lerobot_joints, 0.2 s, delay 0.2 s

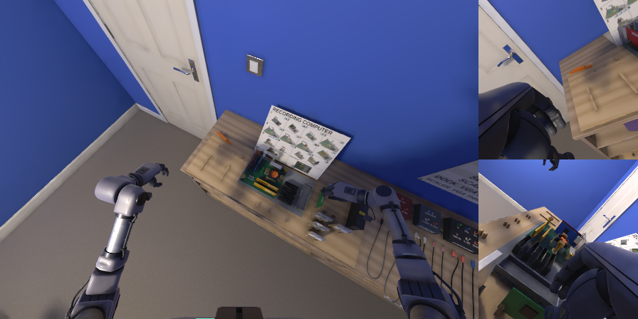R joints -3 46 77 97 -67 -87, 385 -449 112, 10 17 -98, 47 86 20, 17, tips 15 31 124, 22 63 125, 5 63 125, -11 40 66, -27 38 59. L joints -8 30 123 31 -73 1, 432 341 246, 0 0 -100, -97 26 0, 32, tips 15 -23 124, 23 -71 125, 5 -70 125, -11 -40 66, -27 -38 59. Torso joints 776. Base. Head 0 66. Camera 220 0 926, 41 0 -91, 0 -100 0
{"right_j1.pos": -3.3, "right_j2.pos": 45.6, "right_j3.pos": 76.6, "right_j4.pos": 97.1, "right_j5.pos": -67.1, "right_j6.pos": -87.1, "right_grip.pos": 17, "right_thumb_x.pos": 14.7, "right_thumb_y.pos": 31.2, "right_thumb_z.pos": 124.5, "right_index_x.pos": 21.9, "right_index_y.pos": 62.7, "right_index_z.pos": 125.2, "right_middle_x.pos": 5.0, "right_middle_y.pos": 62.6, "right_middle_z.pos": 125.0, "right_ring_x.pos": -11.3, "right_ring_y.pos": 40.2, "right_ring_z.pos": 65.6, "right_little_x.pos": -27.1, "right_little_y.pos": 37.7, "right_little_z.pos": 59.4, "left_j1.pos": -8.4, "left_j2.pos": 29.7, "left_j3.pos": 122.8, "left_j4.pos": 30.5, "left_j5.pos": -73.1, "left_j6.pos": 1.5, "left_grip.pos": 34, "left_thumb_x.pos": 15.2, "left_thumb_y.pos": -23.1, "left_thumb_z.pos": 124.2, "left_index_x.pos": 22.6, "left_index_y.pos": -70.5, "left_index_z.pos": 125.5, "left_middle_x.pos": 5.0, "left_middle_y.pos": -70.4, "left_middle_z.pos": 125.0, "left_ring_x.pos": -11.3, "left_ring_y.pos": -39.9, "left_ring_z.pos": 65.6, "left_little_x.pos": -27.1, "left_little_y.pos": -37.9, "left_little_z.pos": 59.0, "t1.pos": 776.1, "forward.pos": 0.0, "left.pos": 0.0, "turn_left.pos": 0.0, "pan.pos": 0.1, "tilt.pos": 65.8}

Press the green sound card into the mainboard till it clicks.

{"right_j1.pos": 0.0, "right_j2.pos": 41.8, "right_j3.pos": 69.4, "right_j4.pos": 94.5, "right_j5.pos": -68.3, "right_j6.pos": -91.4, "right_grip.pos": 17, "right_thumb_x.pos": 14.6, "right_thumb_y.pos": 31.5, "right_thumb_z.pos": 124.8, "right_index_x.pos": 21.7, "right_index_y.pos": 62.8, "right_index_z.pos": 125.1, "right_middle_x.pos": 5.0, "right_middle_y.pos": 62.7, "right_middle_z.pos": 125.0, "right_ring_x.pos": -11.5, "right_ring_y.pos": 40.2, "right_ring_z.pos": 65.7, "right_little_x.pos": -27.3, "right_little_y.pos": 37.6, "right_little_z.pos": 59.5, "left_j1.pos": -8.4, "left_j2.pos": 29.7, "left_j3.pos": 122.8, "left_j4.pos": 30.6, "left_j5.pos": -73.1, "left_j6.pos": 1.5, "left_grip.pos": 34, "left_thumb_x.pos": 15.8, "left_thumb_y.pos": -23.3, "left_thumb_z.pos": 124.2, "left_index_x.pos": 22.5, "left_index_y.pos": -70.5, "left_index_z.pos": 125.5, "left_middle_x.pos": 5.0, "left_middle_y.pos": -71.0, "left_middle_z.pos": 125.0, "left_ring_x.pos": -11.5, "left_ring_y.pos": -40.0, "left_ring_z.pos": 65.3, "left_little_x.pos": -27.5, "left_little_y.pos": -38.2, "left_little_z.pos": 58.8, "t1.pos": 776.1, "forward.pos": 0.0, "left.pos": 0.1, "turn_left.pos": 0.0, "pan.pos": 0.1, "tilt.pos": 65.8}
